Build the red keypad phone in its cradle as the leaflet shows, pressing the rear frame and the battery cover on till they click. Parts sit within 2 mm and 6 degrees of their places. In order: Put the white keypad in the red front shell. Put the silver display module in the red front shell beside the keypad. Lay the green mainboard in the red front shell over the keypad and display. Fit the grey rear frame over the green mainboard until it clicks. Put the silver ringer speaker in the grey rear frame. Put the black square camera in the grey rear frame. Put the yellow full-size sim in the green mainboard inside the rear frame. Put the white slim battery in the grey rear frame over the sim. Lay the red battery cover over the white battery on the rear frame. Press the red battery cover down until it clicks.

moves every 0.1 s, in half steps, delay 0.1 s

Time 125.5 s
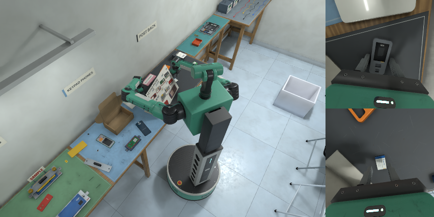C553 R527898654500600500575500566045e601838598 L435907601500600500449500586060e427810517

hold
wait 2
E508502
E530510
E562520
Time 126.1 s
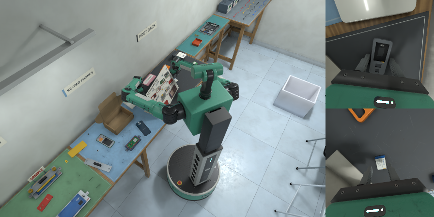C553 R527898654500600500575500566045e601838598 L435907601500600500449500586060e427810517

E595531
E621539
E635543
E633543
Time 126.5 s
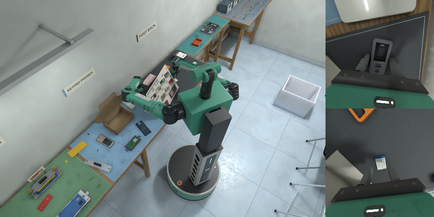C553 R527898654500600500575500566045e601838598 L435907601500600500449500586060e427810517

E615537
E585528
E549516
hold
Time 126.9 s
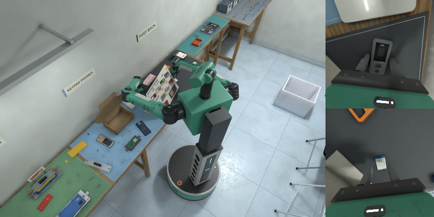C553 R527898654500600500575500566045e601838598 L435907601500600500449500586060e427810517

hold
hold
hold
hold
hold
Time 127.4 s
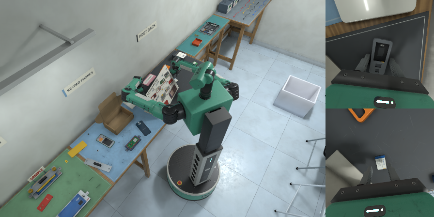C553 R527898654500600500575500566045e601838598 L435907601500600500449500586060e427810517

L501494497
L501490497
L502490499
L502494499500500500485
hold
